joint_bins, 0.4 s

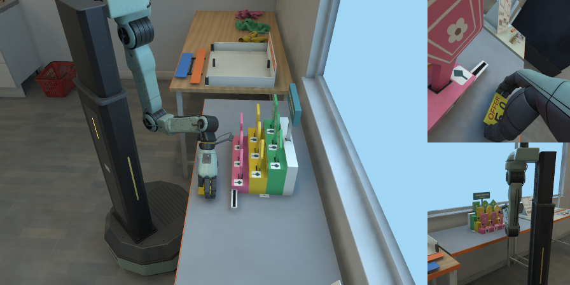R joints 80 0 115 -30 -92 47, 70 -461 19, -1 0 -100, -70 -71 1, 77, tips 20 8 149, 31 104 150, 8 104 150, -13 48 78. Torso joints 587. Base. Camera -528 -1167 994, 51 59 -63, 75 -66 -1

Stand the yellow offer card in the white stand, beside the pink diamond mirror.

128 129 131 128 125 126 135 128 130 128 128 126 128 128 126 128 128 128 126 128 128 128 128
